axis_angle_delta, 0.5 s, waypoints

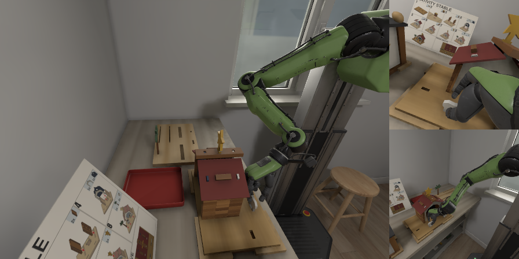R 311 -480 70, 28 -5 -96, 3 -100 6, 13, tips 15 27 125, 15 66 126, 7 44 74, -10 41 66. Base. Camera 680 -712 536, -87 6 -50, 5 100 4

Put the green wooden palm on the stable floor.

position: 1.1 8.1 11.6; rotation: -0.77 0.41 0.49 3.4; gripper: 1.4; thumb: 0.0 -0.1 0.0; index: 0.0 0.1 0.0; middle: 0.0 -0.1 -0.1; ring: 0.0 0.0 0.0
base: 0.0 0.0 0.0
